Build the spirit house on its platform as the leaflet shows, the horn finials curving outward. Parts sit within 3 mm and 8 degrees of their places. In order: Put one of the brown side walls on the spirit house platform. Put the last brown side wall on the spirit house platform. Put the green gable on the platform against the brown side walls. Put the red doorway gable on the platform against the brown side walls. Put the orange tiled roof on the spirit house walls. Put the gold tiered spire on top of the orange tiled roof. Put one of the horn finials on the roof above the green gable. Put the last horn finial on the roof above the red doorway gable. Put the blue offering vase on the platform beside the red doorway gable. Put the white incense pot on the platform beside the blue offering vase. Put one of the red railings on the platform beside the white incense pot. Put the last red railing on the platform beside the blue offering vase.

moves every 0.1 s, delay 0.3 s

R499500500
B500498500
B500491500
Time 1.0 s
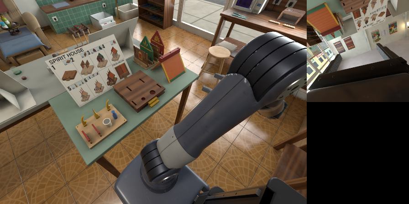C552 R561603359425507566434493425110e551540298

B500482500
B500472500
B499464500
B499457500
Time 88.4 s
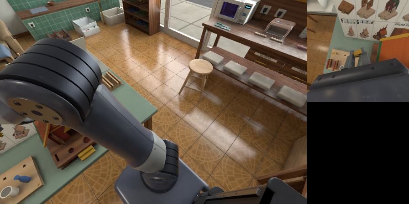C552 R358609306444582514528502596020e471534287

R511470527500482500500
R512473527500482500500
R512477528499482500500
R512479528499483500500
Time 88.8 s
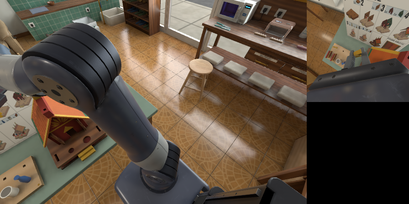C552 R363595318442582499501502600020e475533293

R511482527500483500500
R511486525500483500500
R511490525500482500500
R511494524500483500500
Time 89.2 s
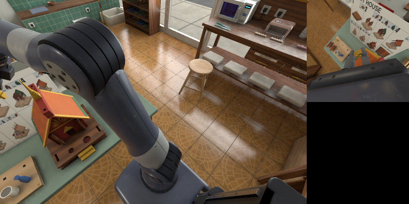C552 R367585330445582483475503597020e473535300

R511500522499483500500
R509506518499484500500
R507512513500486500500
R505515509500488500500
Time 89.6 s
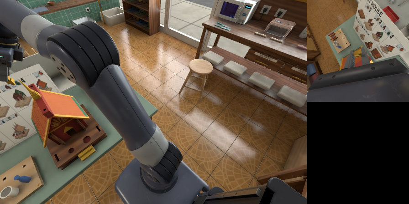C552 R372581341451582469450502586020e468541311

R503515504500492500500
R502513502500495500500
R502506500
R502502500
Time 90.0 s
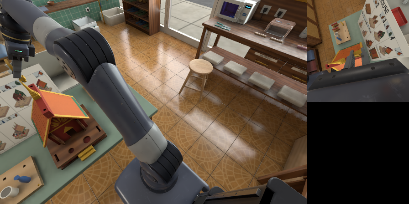C552 R374586346458581460434503575020e464546316

hold
hold
hold
hold
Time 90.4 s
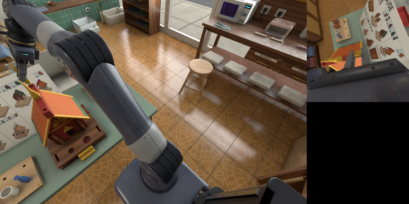C552 R374590346460581458431503572020e463547317

R501499499
hold
R501499499
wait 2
R502502499
R502506499
R501507499
R501507500
